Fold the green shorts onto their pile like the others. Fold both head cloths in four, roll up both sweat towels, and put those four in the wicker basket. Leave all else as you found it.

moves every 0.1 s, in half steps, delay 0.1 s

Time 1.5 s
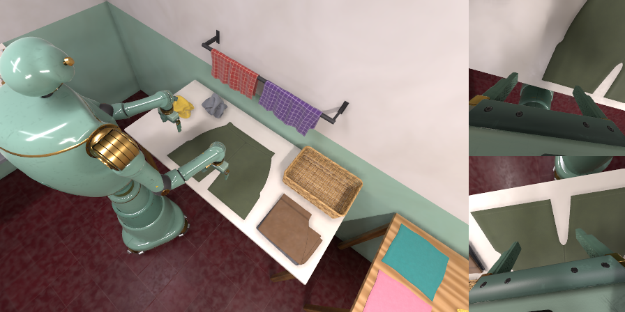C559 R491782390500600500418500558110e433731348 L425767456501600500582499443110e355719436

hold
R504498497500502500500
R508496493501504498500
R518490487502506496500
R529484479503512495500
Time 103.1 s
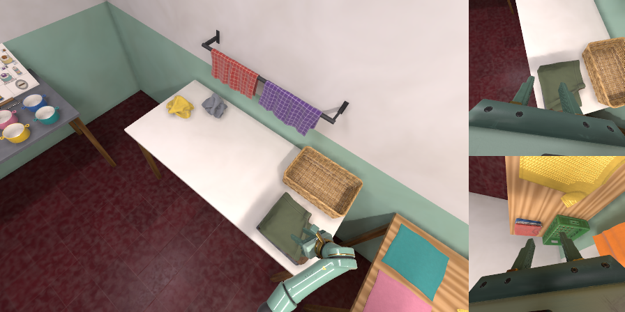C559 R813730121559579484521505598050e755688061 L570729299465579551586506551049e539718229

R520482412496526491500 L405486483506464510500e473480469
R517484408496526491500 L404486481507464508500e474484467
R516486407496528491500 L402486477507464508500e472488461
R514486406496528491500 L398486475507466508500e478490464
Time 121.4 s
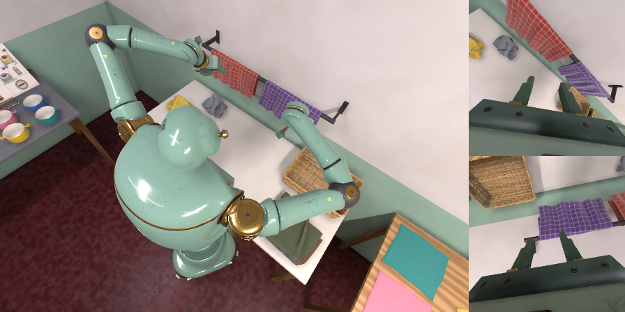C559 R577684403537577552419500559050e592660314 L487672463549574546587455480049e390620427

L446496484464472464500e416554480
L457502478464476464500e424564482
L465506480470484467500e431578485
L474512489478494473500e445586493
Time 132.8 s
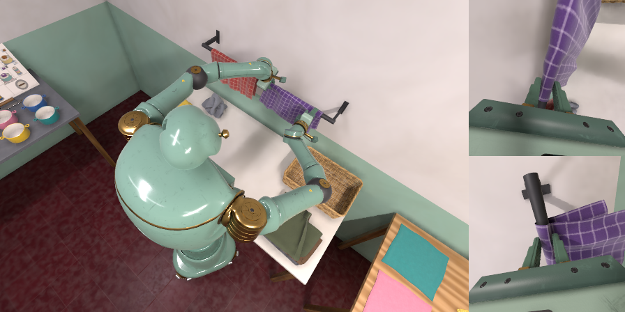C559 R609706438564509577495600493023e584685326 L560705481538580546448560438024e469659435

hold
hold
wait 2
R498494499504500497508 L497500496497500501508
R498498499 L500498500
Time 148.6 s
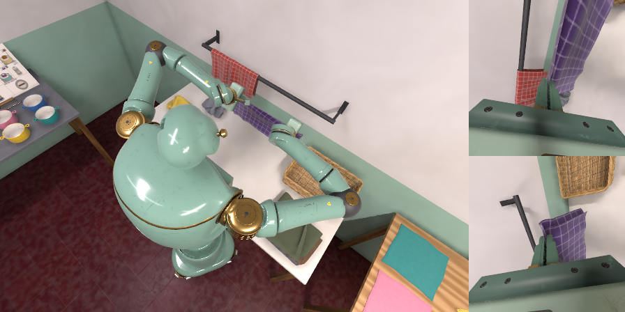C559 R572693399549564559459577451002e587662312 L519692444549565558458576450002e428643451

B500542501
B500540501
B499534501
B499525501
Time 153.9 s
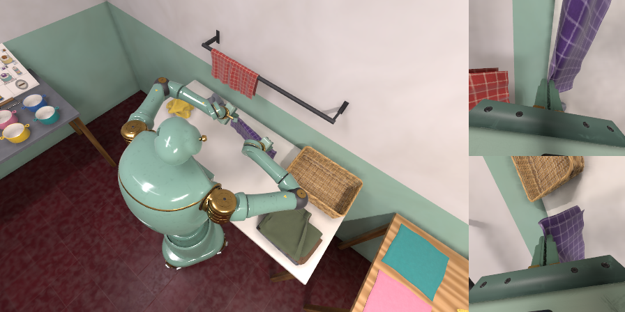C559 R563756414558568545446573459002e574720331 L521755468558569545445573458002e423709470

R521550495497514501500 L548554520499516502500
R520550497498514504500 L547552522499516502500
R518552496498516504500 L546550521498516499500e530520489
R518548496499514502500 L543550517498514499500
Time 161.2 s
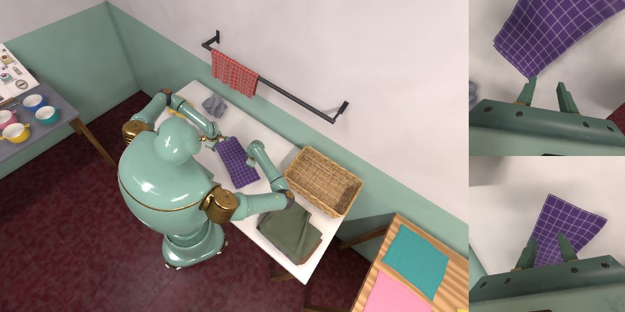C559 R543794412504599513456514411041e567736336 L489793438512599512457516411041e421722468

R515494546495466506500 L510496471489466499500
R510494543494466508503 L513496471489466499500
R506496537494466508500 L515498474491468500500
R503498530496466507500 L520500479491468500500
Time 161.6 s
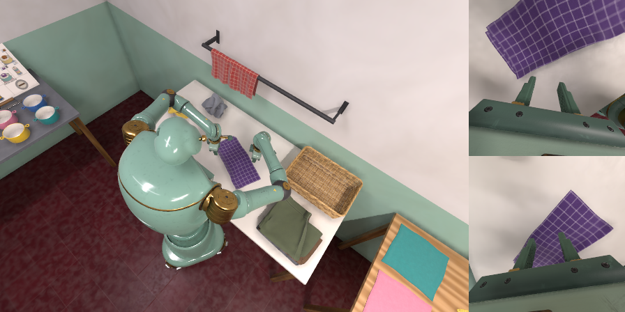C559 R546793423493600507484506401045e563735349 L492793431509599507485508402044e428722467

R496502525497464505500 L523502480493466496500
R490506524496464504500 L526506480496466494504
R487510525496466504500 L528512480497466492500
R485514526496466503504 L532516480497466492500
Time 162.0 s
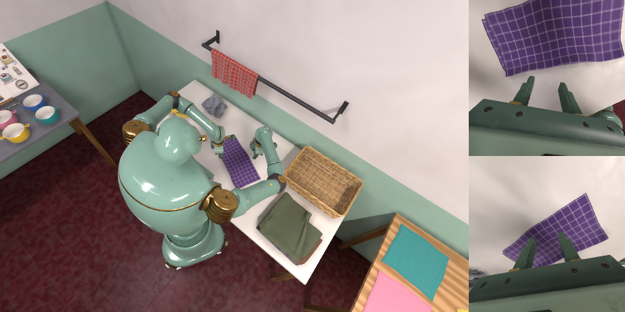C559 R544795429487599501511502401045e558735357 L498794427512599505512504401048e433724464

R479518523496466503500 L534518481498468495500
R478520522498468504500 L533518483498468495500
R479518519498472504500 L528518485499472493500
R482514513496478503500 L524514488498478495500
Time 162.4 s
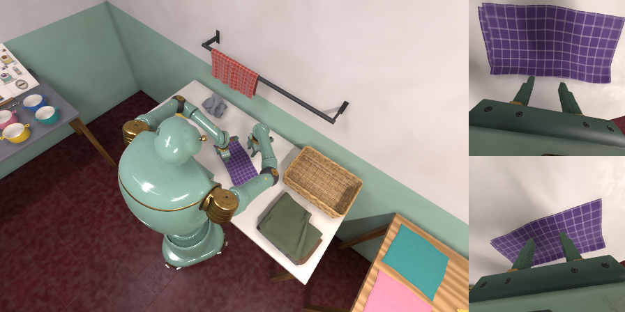C559 R540799434485599495533501406049e552736364 L505798424514599507533502406048e438727461

R487510509499486502500 L515510492499486497500
R493506505500492500500 L509506496501492498500
R497502501500496500500
hold
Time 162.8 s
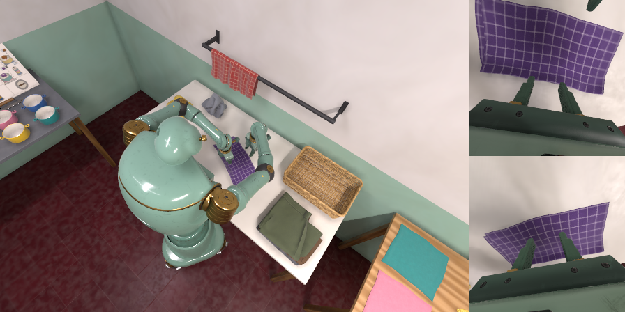C559 R538801436484598492542500409049e547737368 L508800422515599508542501409048e441729459

L500498500
hold
R498500499 L500500500
R496506500 L498508499
R491516500 L496516500500498500500
R485528499500498500500 L496528500
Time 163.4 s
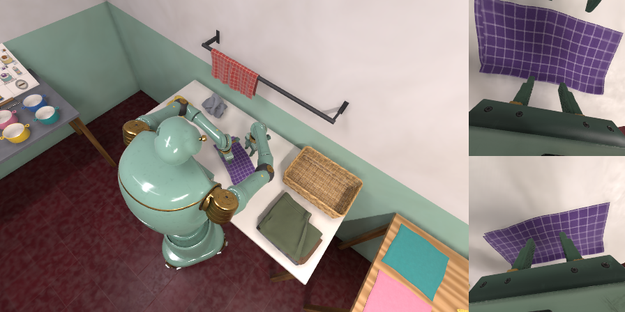C559 R537802436484598492542500409049e547737368 L508801422515599508542501409048e441730458

R483538498 L494540499500498500500
R487542498501496498500 L494544499500496500500
R489544499 L496544500
R496544500500498500500 L496544498
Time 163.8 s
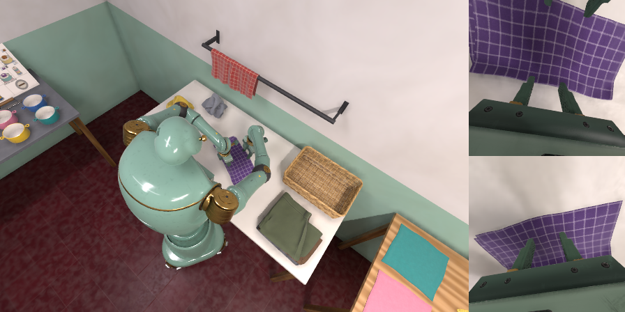C559 R534811435484598492544500410049e542741369 L507810422515599508544501410048e440736456

R498544499 L498542499
R500534500 L500532500
R500520500 L498520499
R500508500 L499510497
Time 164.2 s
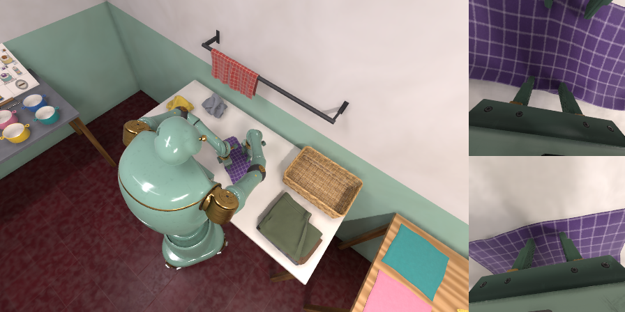C559 R534819435484598491545499411049e538744371 L507818423515599508544501410048e440740454

R498502499
L498502499500500500503
hold
hold
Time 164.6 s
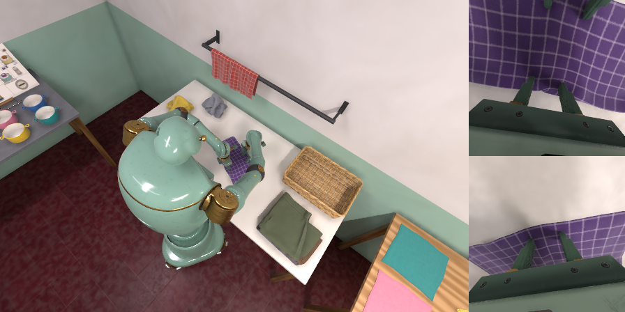C559 R534820435484598492545500411049e538744371 L507819422515599508544500410051e440740454

L500502500500500500497
hold
hold
hold
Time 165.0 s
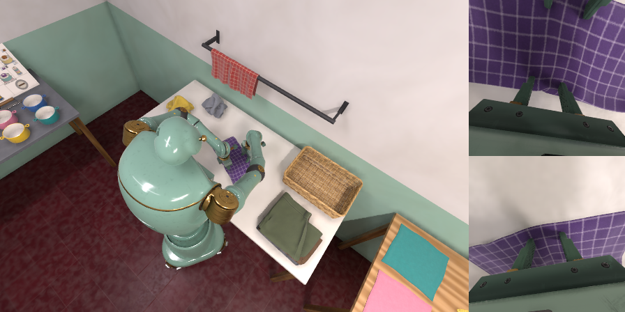C559 R534820435484598492545500411049e538744371 L507819422515599508544500410048e440740454

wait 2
L498502499500498500503
R499500502
hold
R500498500 L500502500500500500497
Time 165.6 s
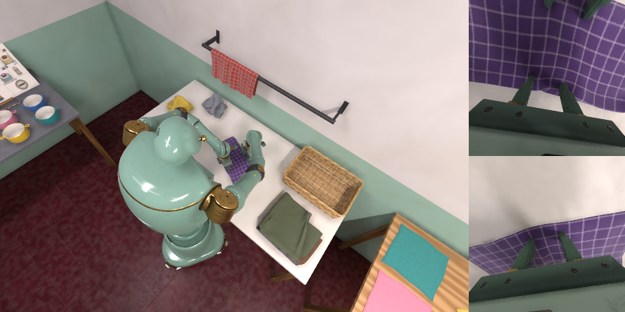C559 R534820436484598492545500411049e538744371 L507819422515599508545500411050e440741454

hold
hold
L500502500500500500509
hold
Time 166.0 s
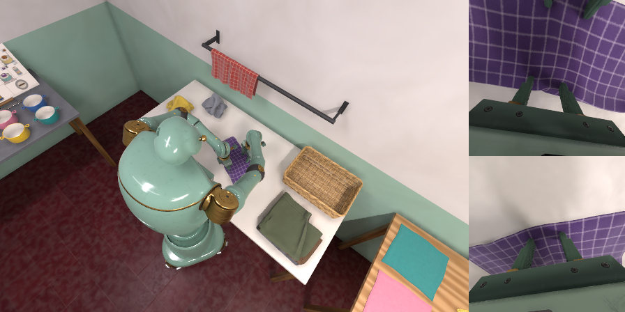C559 R534820435484598492545500411049e538744371 L507819422515599507545500411048e440741454

hold
hold
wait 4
R500502500 L497506501
R500504500 L497508501
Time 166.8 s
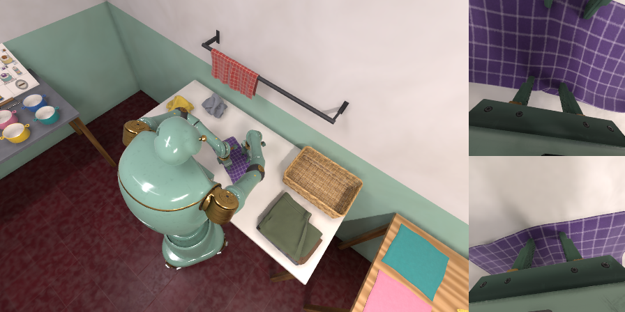C559 R534820435484598492545500411049e538744371 L507819422515599507545500411049e440741454

R498504499
hold
hold
R500506500
R500508500
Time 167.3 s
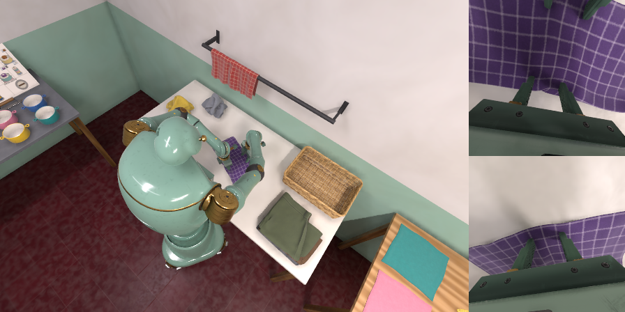C559 R534820435485598492545500411049e537744371 L507819422515599507545500411049e440741454

L500508500
hold
hold
R500510500502500501495 L499508502500500500495
hold
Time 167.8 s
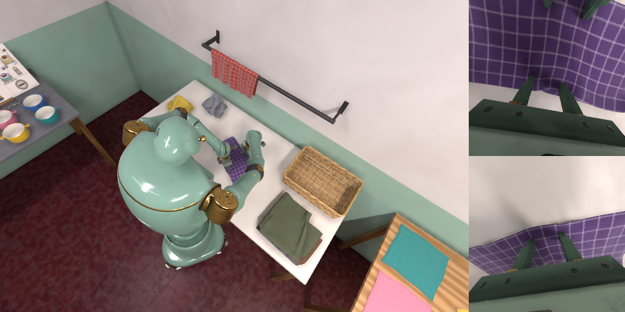C559 R534820436485598492545500411049e537744372 L507819422515599508545500411046e440741454

hold
hold
R499508497500500500495 L499508502502500501495
hold
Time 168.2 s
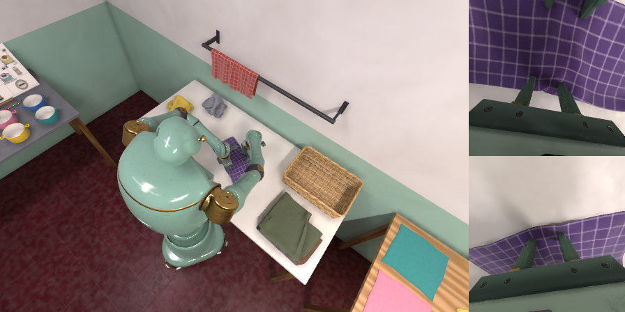C559 R534820436485599492545500411040e537744372 L507819422515598508545500411040e440741454

hold
hold
R498508499499500502494 L499508502500500500494
hold
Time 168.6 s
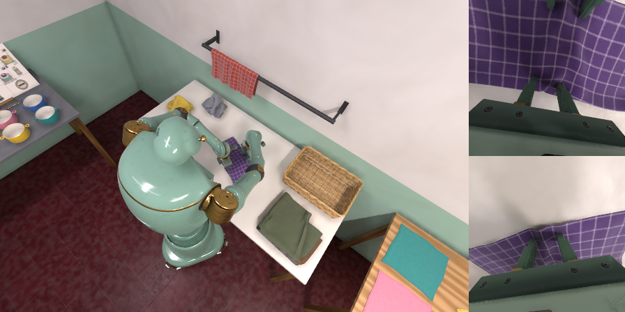C559 R534820436485599492545499411035e537744372 L507819422516598508545500411035e440741454

hold
hold
R501508498502500501495 L499508502500500500495
hold
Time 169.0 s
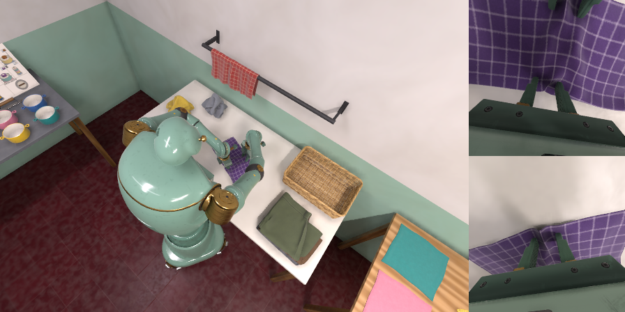C559 R534820436485599492545500411030e537744371 L507819422516598508545500411030e440741454

hold
hold
R498510499499500502494 L497508501502500501494
hold
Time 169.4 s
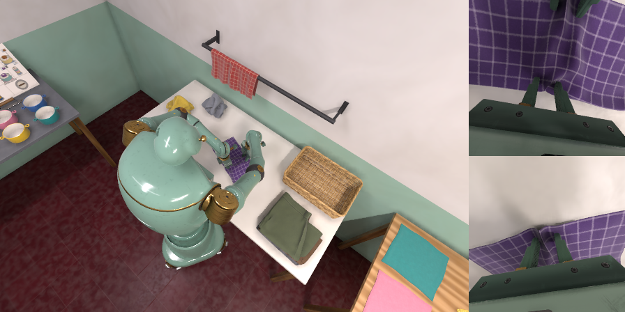C559 R534820435485598492545500411025e537744372 L507819422516598508545500411025e440741454

L499508502499500502500
hold
R498510499500500500495 L499508502500500500495
hold
